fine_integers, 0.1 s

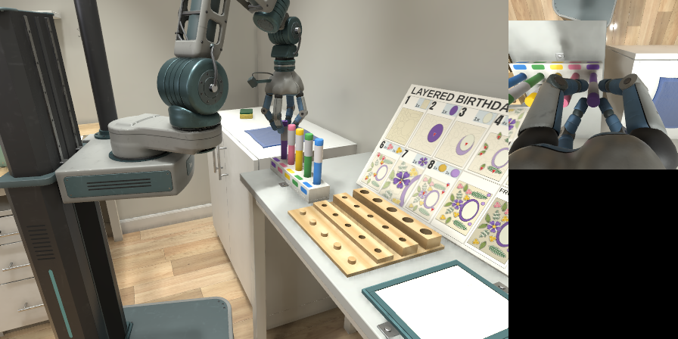R 443 144 144, 0 0 -100, 52 85 0, 31, tips 0 -25 157, 25 0 157, 0 25 157, -25 0 157. Base. Camera 255 -813 406, 9 92 -38, 99 -11 -3
44334,14376,14370,-8465,-30249,2,3087,0,-2485,15712,2536,0,15696,0,2502,15728,-2451,0,15722,0,0,0

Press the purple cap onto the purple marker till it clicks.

44337,14383,14961,-8467,-30250,-4,3141,0,-2458,15685,2535,0,15699,0,2459,15731,-2488,0,15667,12,7,2
